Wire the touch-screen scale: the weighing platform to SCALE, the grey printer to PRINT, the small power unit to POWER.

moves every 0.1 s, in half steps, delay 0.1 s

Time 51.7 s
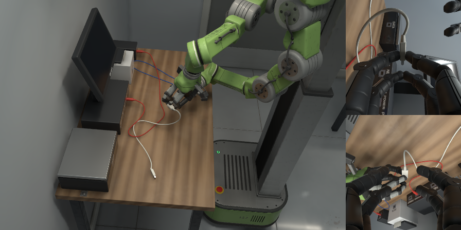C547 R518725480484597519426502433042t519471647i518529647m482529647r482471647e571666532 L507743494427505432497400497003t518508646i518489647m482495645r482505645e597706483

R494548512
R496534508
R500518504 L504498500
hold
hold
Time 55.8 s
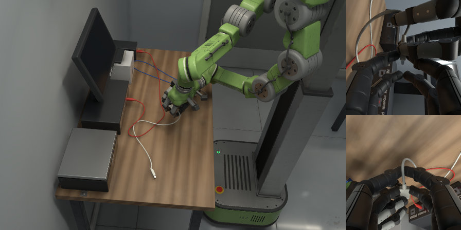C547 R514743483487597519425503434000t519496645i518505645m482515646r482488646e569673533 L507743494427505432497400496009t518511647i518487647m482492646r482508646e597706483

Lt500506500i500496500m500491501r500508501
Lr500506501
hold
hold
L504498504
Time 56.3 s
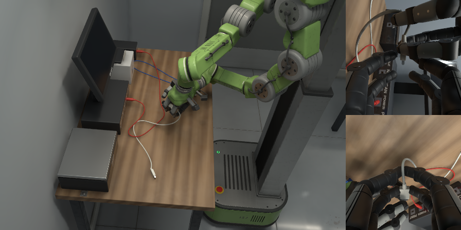C547 R514743483487597519425503434000t519496645i518505645m482515646r482488646e569673533 L507743494427505432497400496022t518519647i518481647m482482646r482518646e597706483

L508498510
L513498518
L525498535
L540496549
L560496548504494498500
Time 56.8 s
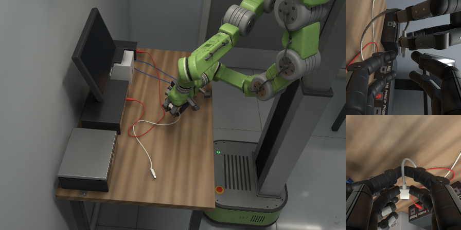C547 R514743483487597519425503434000t519496645i518505645m482515646r482488646e569673533 L512743500427505432497400496022t518519647i518481647m482482646r482518646e596706485

R500498504 L573498531508488494500
R489498516 L559502480514480491500
R473498533 L537508425520474487500e522502455
R454502550500498500500 L524512399520468487500e528500451
R444506566500494500500 L522512395516466489500e529496463
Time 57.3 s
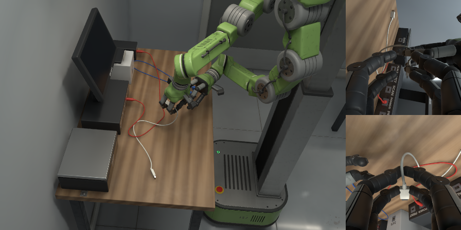C547 R510743488487597519425503434000t519496645i518505645m482515646r482488646e568674535 L526744494439520423490402483022t518519647i518481647m482482646r482518646e599706481

R445516574500486498500 L520510397514464491500e531492471
R453528578498476496500 L518510399514464491500e531492481
R461528575496460496500 L507506412524470489500e530492491
R465524569494444496500t500519488i500471481m500467482r500532481e503520528 L493500430534476489500e528494501
R470520563494436496500t500513492i500480488m500475488r500524488 L478494451542482492500
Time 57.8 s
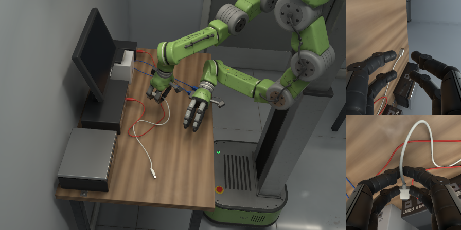C547 R496749508486598514444504417000t519496645i518505645m482515646r482488646e565680546 L529748467468542415487409460022t518519647i518481647m482482646r482518646e607704473

R472520559494436496500t500505496i500490494m500485494r500515494 L465490471548490494500
R470536561496444498500t500499500i500500499m500494499r500505499 L461488479550492494500
R468550561496456500500t500499500 L459486480552492492500
R476548551498472500500r500506498 L457488480552492492500
R485536537500484500500t500500499 L457488480550490492500
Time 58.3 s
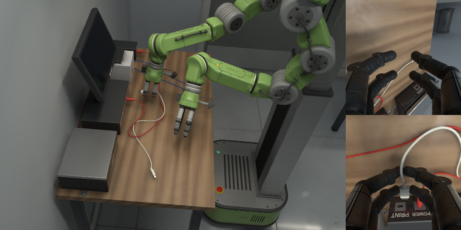C547 R488759524486599502491500400000t519493646i518507645m482516647r482487647e565686558 L519747460481579441487439422022t518519647i518481647m482482646r482518646e607702478

R493520520500492502500t500505497i500493497m500487495r500512495 L461490481548490490500
Rt500514492i500480489m500474487r500526487 L461490479548490490500
Rt500516491i500477486m500470485r500529484 L461490479550488490500
Rt500509496i500487494m500480492r500520491 L461490479548488488500
Rt500501500i500498500m500491497r500509497e498516498 L469492483538490489500
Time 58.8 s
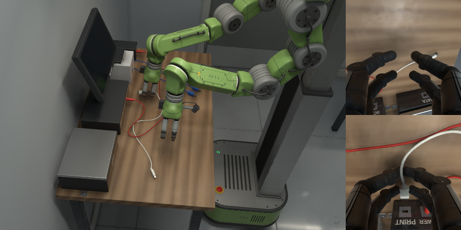C547 R486763528485599501496500400000t519495644i518505644m482515646r482488647e564688560 L508745455495598483492482402022t518519647i518481647m482482646r482518646e589699480

Rt500498500i500502501m500494498r500506498e500516500 L478494489526494493500e467484485
L490496496514498497500e472490487
Re498500500 Le486498493
Rt500504498i500494497m500487495r500513495
Rt500514493i500480489m500474488r500526487
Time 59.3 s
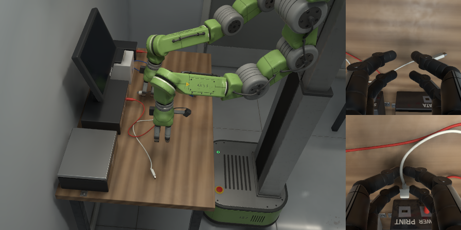C547 R486763527485599501496500400000t519492644i518507645m482516647r482487647e564690560 L504745453500600500495500400022t518519647i518481647m482482646r482518646e577695475

Rt500522487i500470479m500463478r500537477
Rt500514493i500480488m500472486r500528485
Rt500507497i500489495m500481492r500519491
Rt500499500i500499500m500491497r500509497
Rt500497501i500503501m500494498r500506498
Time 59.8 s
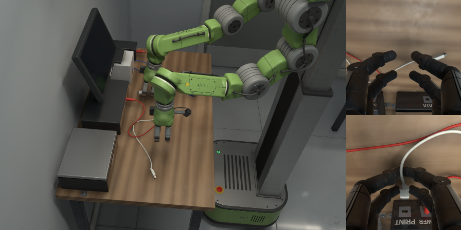C547 R486763527485599501496500400000t519494644i518505644m482515647r482488647e564690560 L504745453500600500495500400022t518519647i518481647m482482646r482518646e577695475

hold
Rt500500499i500500499m500492498r500508497
Rt500511494i500485492m500478490r500522489 L502498502
Rt500520489i500472483m500466481r500534480
Rt500520489i500472482m500464479r500536478
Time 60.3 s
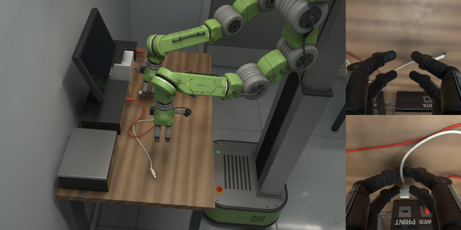C547 R486763527485599501496500400000t519494643i518505643m482515647r482488647e564690560 L504745453500600500495500400022t518519647i518481647m482482646r482518646e577695475

Rt500513493i500481489m500472486r500527485
Rt500506498i500491496m500482493r500518492
Rt500498501i500501501m500492497r500508497
Rt500497501i500503502m500494498r500506498
hold
Rt500500499i500500499m500492497r500508497
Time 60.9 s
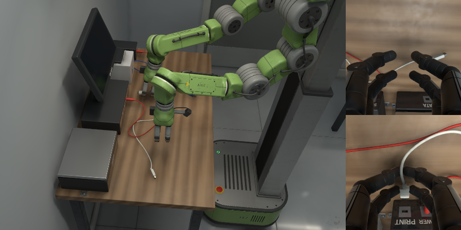C547 R486763527485599501496500400000t519492644i518507645m482516647r482487647e564690560 L504745453500600500495500400022t518519647i518481647m482482646r482518646e577695475

Rt500511495i500485492m500478491r500522490
Rt500520489i500473482m500466481r500534480
Rt500520489i500472482m500463479r500536478
Rt500512493i500481489m500472486r500527485
Rt500505498i500490496m500482493r500518492
Rt500498501i500501501m500492497r500508497
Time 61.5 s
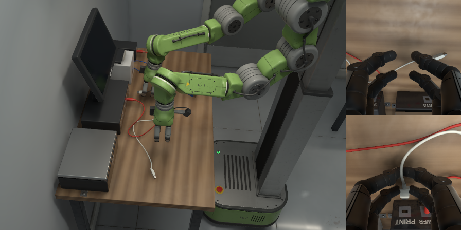C547 R486763527485599501496500400000t519495643i518505643m482515646r482488647e564690560 L504745453500600500495500400022t518519647i518481647m482482646r482518646e577695475

Rt500496501i500503502m500494498r500506498
hold
Rt500499500i500500499m500492497r500508497
Rt500511495i500485492m500478490r500522490
Rt500521489i500472482m500466481r500534480
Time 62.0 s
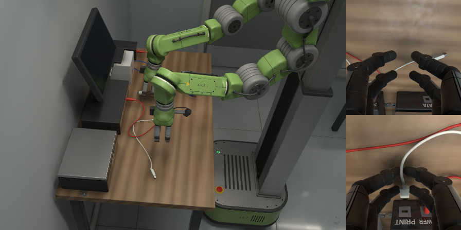C547 R486763527485599501496500400001t519491644i518508645m482516647r482487647e564690560 L504745453500600500495500400022t518519647i518481647m482482646r482518646e577695475

Rt500521488i500472482m500464479r500536478
Rt500513493i500482489m500472486r500527485
Rt500505497i500491496m500482493r500518492
Rt500498500i500501501m500492497r500508497
Rt500497501i500504502m500494498r500506498
Rt500498501
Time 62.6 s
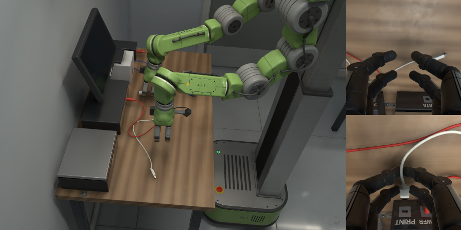C547 R486763527485599501496500400000t519492644i518506644m482516647r482487647e564690560 L504745453500600500495500400022t518519647i518481647m482482646r482518646e577695475

Rt499500500i500501500m500492497r500508497
Rt500511495i500485492m500478491r500522490
Rt500520489i500472482m500466481r500534480
Rt500520488i500472481m500463479r500536477
Rt500512493i500481489m500472486r500527485
Rt500505498i500491496m500482493r500518492
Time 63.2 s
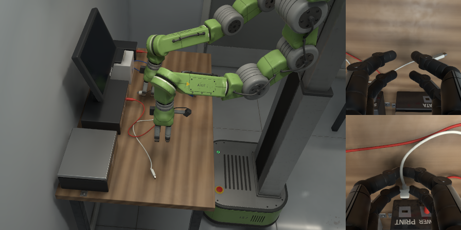C547 R486763527485599501496500400000t519495643i518505643m482515646r482488647e564690560 L504745453500600500495500400022t518519647i518481647m482482646r482518646e577695475

Rt500498501i500501501m500492498r500508497
Rt500496501i500503502m500494498r500506498
hold
R500498502500500502500t500501499i500499499m500490496r500509496
R492498502500500506500t500512494i500484491m500476489r500523488
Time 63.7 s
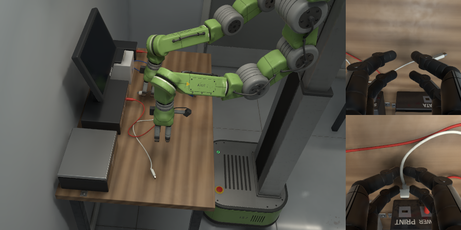C547 R486763527485599501496500400000t519491644i518507645m482516647r482487647e564690560 L504745453500600500495500400022t518519647i518481647m482482646r482518646e577695475

R484500501502502510500t500521489i500472482m500465480r500535479
R476500501501502516500t500519489i500473483m500464480r500535479
R474500501501500516500t500512494i500483490m500473487r500526486
R478502503502500510500t500504498i500492496m500483493r500517493
R480500503500500506500t500497501i500502502m500493498r500507498
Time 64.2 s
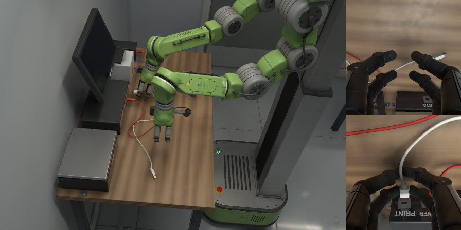C547 R480763527475597502495501400000t519495643i518505643m482515646r482488646e565691560 L504745453500600500495500400022t518519647i518481647m482482646r482518646e577695475

R482498503t500496501i500503502m500494498r500506498 L502498502
R488496504
R492496502t500502500i500498499m500490497r500510496
R494496502t500513495i500483491m500476490r500523489
R496498502t500522488i500471481m500465480r500535479
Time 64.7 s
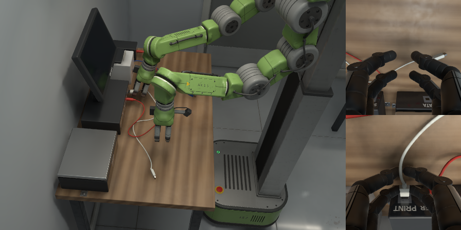C547 R476763528473596502495501400000t519492644i518507645m482516647r482487647e562690559 L504744453500600500495500400022t518519647i518481647m482482646r482518646e577695475

Rm500464480r500535479
Rt500512493i500482489m500473487r500526486
Rt500505498i500491496m500483493r500517493
Rt500497501i500501501m500493498r500507498
Rt500496501i500503501m500494498r500506498
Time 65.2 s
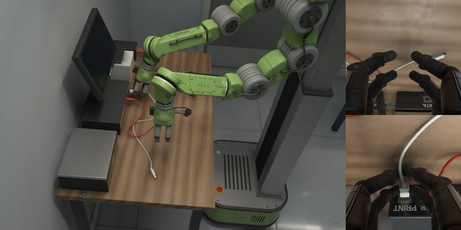C547 R476763528473596502496501400000t519494644i518506644m482515647r482488647e561690559 L504745453500600500495500400022t518519647i518481647m482482646r482518646e577695475

hold
Rt500501499i500498499m500490496r500509496
Rt500512494i500483491m500477489r500523488
Rt500521488i500471482m500465480r500535479
Ri500473482m500465480r500535479
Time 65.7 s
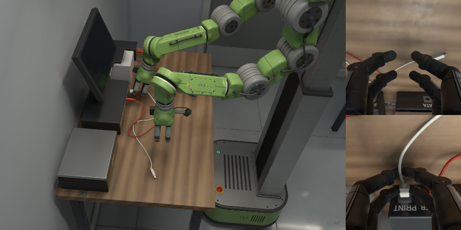C547 R475763528473596502495501400000t519494643i518505643m482515646r482488646e561690559 L504745453500600500495500400022t518519647i518481647m482482646r482518646e577695475

Rt500512494i500483490m500473488r500526487
Rt500505498i500492496m500483493r500517493
Rt500498501i500502501m500493498r500507498
Rt500497501i500504502m500494498r500506498
Rr500506498
Rt500501499i500499499m500490497r500509496
Rt500512494i500483491m500477490r500523489
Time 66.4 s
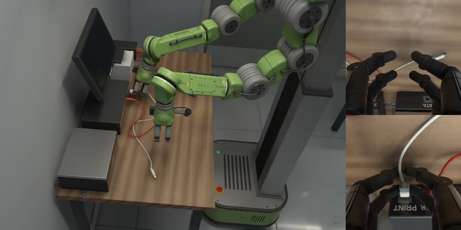C547 R475763528473596502495501400001t519491644i518508645m482516647r482487647e561690559 L504745453500600500495500400022t518519647i518481647m482482646r482518646e577695475

R498498502t500521488i500471481m500465480r500535479
R494494502498500496500t500518490i500474483
R490492502496498494500t500511494i500483491m500474488r500525487
R486492503496498494500t500503498i500493497m500484494r500516493
R484492503498498494500t500496501i500503501m500494498r500506498
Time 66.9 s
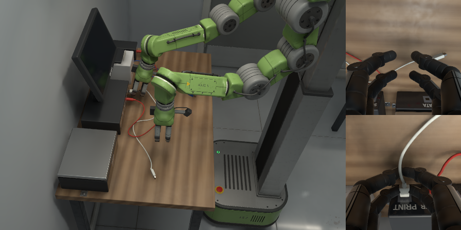C547 R475763528476597501497500400000t519495643i518505643m482515646r482488646e559688559 L504744453500600500495500400022t518519647i518481647m482482646r482518646e577695475

Ri500503501m500494498
R496498502i500503501r500506498
R506500500t500508497i500489495m500482493r500518492
R510500500t500518491i500476486m500469484r500530483
R512500500t500521488i500471480m500463478r500537477
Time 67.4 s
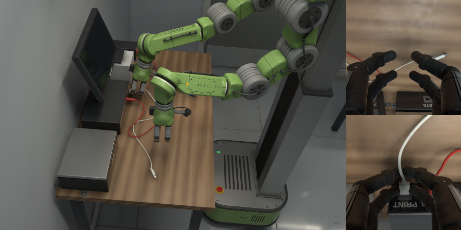C547 R474762528478598500497499400000t519494643i518505644m482515646r482488647e557687559 L504745453500600500495500400022t518519647i518481647m482482646r482518646e577695475

R512500502t500515492i500479487m500470484r500530483
Rt500507496i500488494m500479491r500521490
Rt499500500i500498500m500489496r500511496
Rt500496501i500503502m500494498r500506498
Ri500503502m500494498r500506498
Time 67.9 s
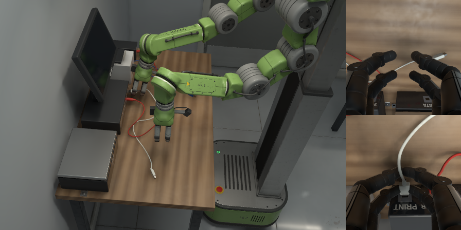C547 R475763528478598500497499400000t518493644i518506644m482515647r482487647e558688559 L504744453500600500495500400022t518519647i518481647m482482646r482518646e577695475

hold
Rt500509496i500488493m500481492r500519491
Rt500519490i500474484m500468483r500532482
Rt500521488i500471480m500463478r500537477
Rt500514492i500479487m500470484r500530483
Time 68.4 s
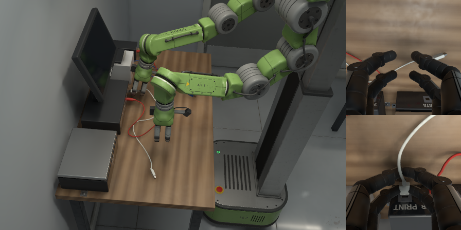C547 R475763528478598500497499400000t519495643i518505643m482515646r482488646e558688559 L504745453500600500495500400022t518519647i518481647m482482646r482518646e577695475

Rt500507496i500488494m500479491r500521490
Rt499500500i500498499m500489496r500511496
Rt500496501i500503502m500494498r500506498
Rt500497501i500503502m500494498r500506498
hold
Rt500508497i500489494m500482493r500518492
Rt500518491i500475485m500469484r500530483
Rt500521488i500471480m500463478r500537477
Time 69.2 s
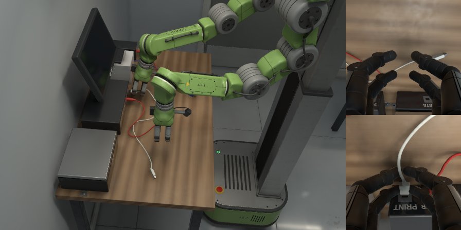C547 R475763528478598500497499400000t519493644i518506645m482516647r482487647e558688559 L504745453500600500495500400022t518519647i518481647m482482646r482518646e577695475

Rt500515492i500479487m500470484r500530483
Rt500507496i500488494m500479491r500521490
Rt500500499i500498499m500489496r500511496
Rt500496501i500503501m500494498r500506498
Ri500503501m500494498
Ri500502501
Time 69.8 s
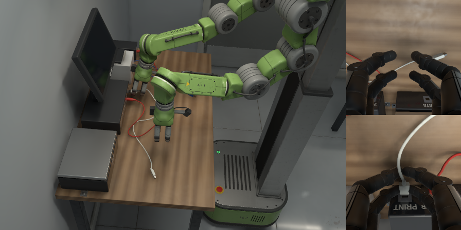C547 R475763528478598500497499400000t519492644i518507644m482516647r482487647e558688559 L504745453500600500495500400022t518519647i518481647m482482646r482518646e577695475

Rt500508497i500489495m500482493r500518492
Rt500518491i500476486m500469484r500531483
Rt500522488i500471480m500463478r500537477
Rt500515492i500479487m500470484r500530483
Rt500507496i500488494m500479491r500521490
R498498500500500502500t500500499i500498499m500489496r500511495
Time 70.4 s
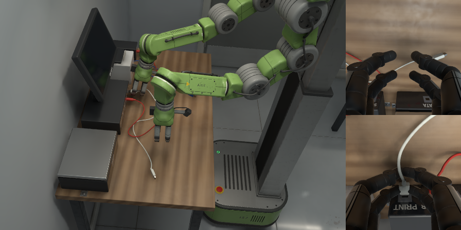C547 R475763528478598500497499400000t519495643i518505643m482515646r482488646e558688559 L504745453500600500495500400022t518519647i518481647m482482646r482518646e577695475

R496498500t500496501i500503502m500494498r500506498
R494498502500500502500i500503502m500494498
R490500504500502504500
R488498502t500507497i500490495m500484493r500517493
R488498502500502504500t500517492i500477486m500471485r500529484
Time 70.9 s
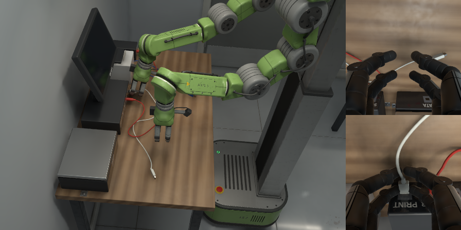C547 R473763528476597500496500400001t519491644i518508645m482516647r482487647e557687559 L504744453500600500495500400022t518519647i518481647m482482646r482518646e577695475

R486498501t500522487i500470479m500463478r500537477
R484498501502500504500t500515491i500478486m500469484r500531483
R484498501t500508496i500487493m500478491r500522490
R486496501t500501500i500497499m500488496r500512496
R486496501498502502500t500496502i500503502m500494499r500506499
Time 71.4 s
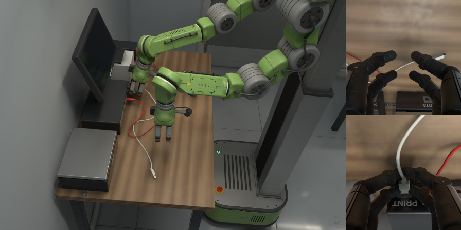C547 R471763528475597502496501400000t519495643i518505644m482515646r482488646e556687558 L504744453500600500495500400022t518519647i518481647m482482646r482518646e577695475

R492498502t500496501
R502498502r500506498
R508498502500500502500t500507497i500490495m500483494r500516493
R510500500t500518491i500477486m500470485r500529484
R510502500t500522487i500471479m500462477r500537477
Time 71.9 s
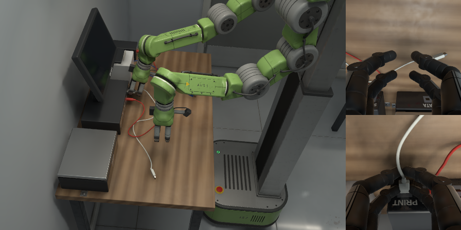C547 R471763528473596501496500400000t519493644i518505644m482515647r482488647e557687559 L503745453500600500495500400022t518519647i518481647m482482646r482518646e577695475

Rt500516491i500478486m500469483r500531483
Rt500508496i500487493m500478490r500522490
Rt500501499i500497499m500488495r500512495
Rt500496501i500503502m500494498r500506498
Ri500503502m500494498
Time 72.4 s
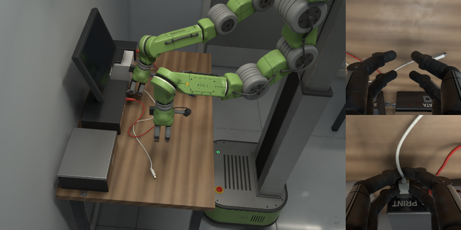C547 R472763528473596501496500400000t519493643i518506644m482515647r482487647e558688559 L503745453500600500495500400022t518519647i518481647m482482646r482518646e577695475

hold
Rt500508497i500489495m500482493r500518492
Rt500518491i500476485m500470484r500531483
Rt500522488i500471480m500463478r500537477
Rt500514493i500480488m500472486r500529485
Rt500506497i500490495m500481492r500519491
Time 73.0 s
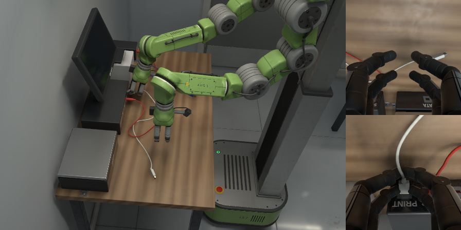C547 R472763528473596501496500400000t519495643i518505644m482515647r482488647e558688559 L504745453500600500495500400022t518519647i518481647m482482646r482518646e577695475

Rt500499500i500499500m500491497r500509496
Rt500496501i500503501m500494498r500506498
Rm500494498
hold
Rt500510495i500486493m500480491r500521490
Rt500520490i500473484m500467482r500533481
Rt500521488i500471481m500463478r500537477
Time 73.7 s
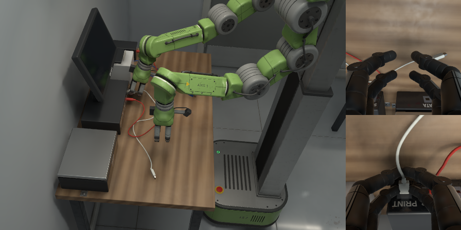C547 R472763528473596501496500400000t519494643i518505644m482515647r482487647e558688559 L504745453500600500495500400022t518519647i518481647m482482646r482518646e577695475

Rt500513493i500481489m500472486r500529485
Rt500506497i500490495m500481492r500519491
Rt500515491i500477486m500469483r500531482
Rt500520488i500471481m500464478r500536477
hold
Rt500517491i500475485m500468482r500532481
Rt500518490i500473483m500467481r500534480
Rt500520489i500470481m500464479r500536478
Rt500521489
Rt500521488
Ri500469480
Rt500521488
R502498502
R498498502498498498500
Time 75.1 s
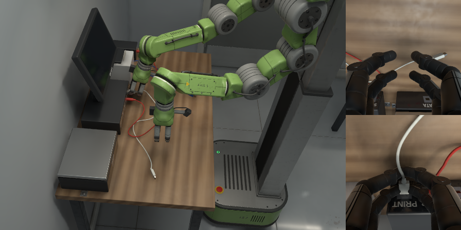C547 R472763528473596501496500400000t519496644i518506645m482514646r482488646e558688559 L504745453500600500495500400022t518519647i518481647m482482646r482518646e577695475

R494498502t500522488i500467479
R492498502
hold
Rt500522487
R496498502
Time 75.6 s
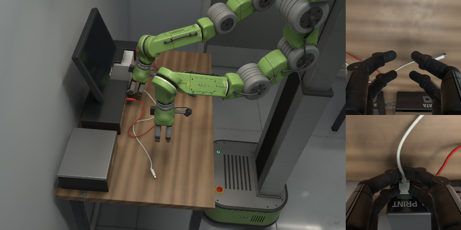C547 R472763528475597501497500400000t519497645i518506645m482514646r482488646e556687558 L504744453500600500495500400022t518519647i518481647m482482646r482518646e577695475

R498498502
R500498502
hold
hold
R502498500
R504498500
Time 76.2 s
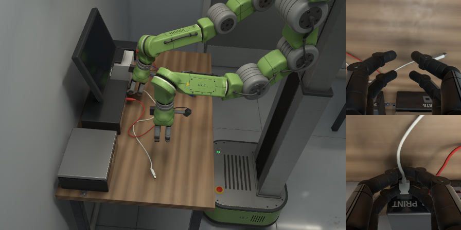C547 R472763528474597500497500400000t519497645i518506645m482514646r482488646e557687559 L504745453500600500495500400022t518519647i518481647m482482646r482518646e577695475

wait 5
R504500500
hold
hold
R502500500t500518489i500471482m500468482r500532481
R500500500t500501496i500490493m500485492r500514492
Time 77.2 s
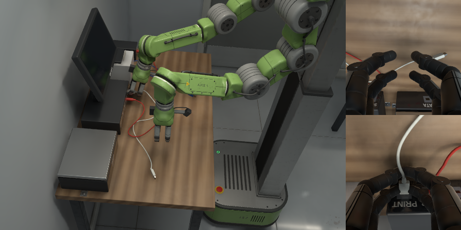C547 R472763528474597500496499400000t519497645i518506645m482514646r482488646e557688559 L504745453500600500495500400022t518519647i518481647m482482646r482518646e577695475

Rt500483501i500514500m500507499r500492499
Rt500477501i500523501m500515500r500484500
Rt500479503m500517501r500482501
R502494502t500489501m500512501r500488501
R504482502m500504500r500496500
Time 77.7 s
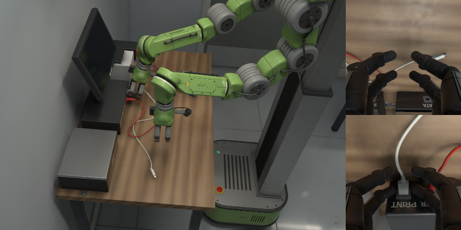C547 R472764528474597500496500400033t519475646i518524646m482526646r482475646e557687558 L504745453500600500495500400022t518519647i518481647m482482646r482518646e577695475

R504470502
R506462502m500499500
R508458502
R514456501
R518456501
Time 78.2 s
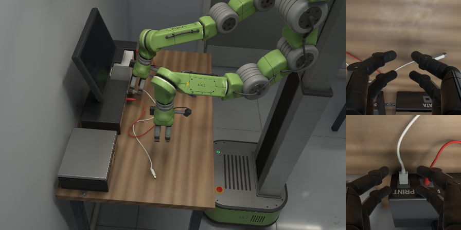C547 R472756528474597500496499400041t519471647i518528646m482529646r482471646e559687559 L504745453500600500495500400022t518519647i518481647m482482646r482518646e577695475

R512470502
hold
R502498502
hold
R504498504 L502498500500496500500t500502500i500498500m500497500r500503500
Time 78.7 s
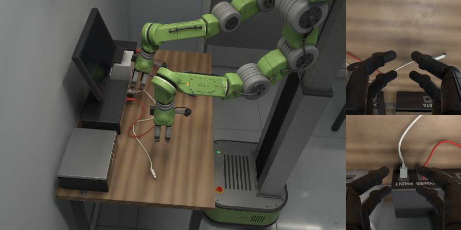C547 R475750528474597500496499400041t519471647i518529646m482529646r482471646e561686560 L504745453500600500495500400022t518519647i518481647m482482646r482518646e577695475

R515496525498508496500 L500502492500480500500t500508500i500492500m500491500r500509500
R528494549496516494500 L501506482500462500500t500510500i500490500m500489500r500510500
R543490580494522492500 L499508470500440500500m500492500r500508500
R556486602492530490500e548520550 L495510460498420500500
R562486610492534490500e552518548 L496514456498412500500
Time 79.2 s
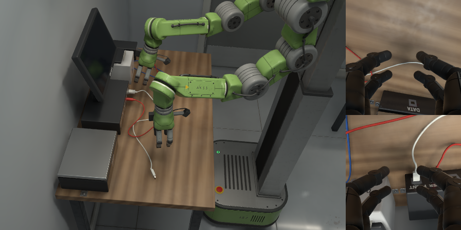C547 R480748538478598500486497401041t519471647i518529646m482529646r482471646e566688565 L503746449501600500524500403039t518528647i518473647m482472647r482527646e576694473

R562486612494534488500 L496514456498412502500e485496483
R560488610497534486500 L496514456498414502500
R560488610497534486500 L496514454500414502500
R560486610496536488500 L496514454500412502500
R562486612498536488500 L496514456498412500500
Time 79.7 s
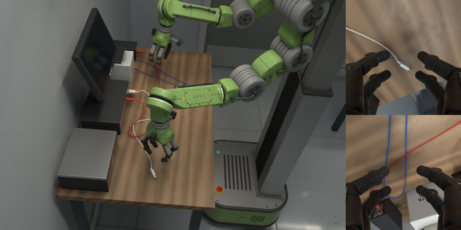C547 R497745568488599499455494411041t519471647i518529646m482529646r482471646e581690577 L501751436501600500588500453042t518529647i518471647m482471647r482529646e571692468

R562486612501534486500 L496512456498414500500
R558488606501534486500 L496512458498416502500
R547490588500528490500 L497510464498432502500
R536492563500520492500 L499506476498452500500
R521496535502510494500 L500504488498474500500
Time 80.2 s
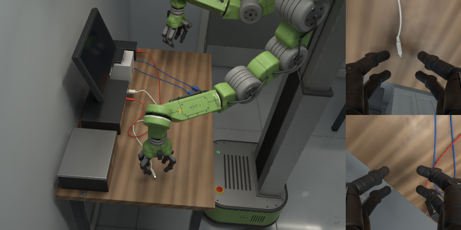C547 R513741595498600499429498429041t519471647i518529646m482529646r482471646e590688582 L499754424501600500596499529042t518529647i518471647m482471647r482529646e566688462

hold
hold
hold
hold
hold
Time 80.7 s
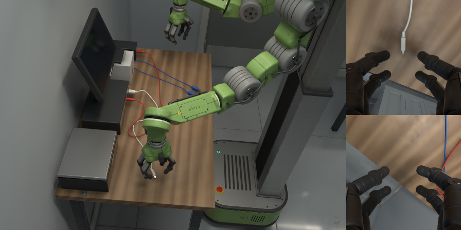C547 R516741600501600500426500433041t519471647i518529646m482529646r482471646e590687583 L499755423501600500592500540042t518529647i518471647m482471647r482529646e565688462

L502508500t500494500i500506500m500506500r500495500
L502518500t500489500i500511500m500511500r500489500
L502526498t500496499i500506499m500505499r500495499
L502530498502502502500t500498500i500502500m500501500r500499500
L502530500t500497500i500503500m500503500r500497500
